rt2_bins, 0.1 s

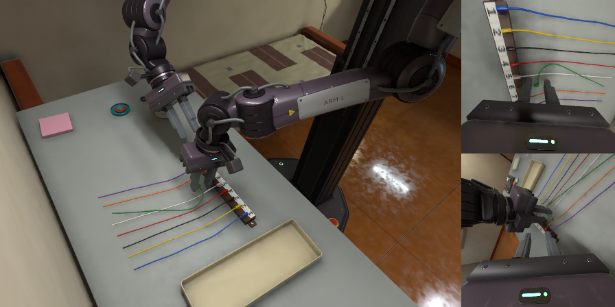R 508 15 117, -11 79 -61, 60 -43 -67, 29. L 523 109 30, 17 0 -99, 98 -6 17, 24. Camera 728 501 613, -40 -56 -73, -86 51 8

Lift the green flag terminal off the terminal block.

0 128 128 128 128 128 128 187 128 128 125 128 128 128 204
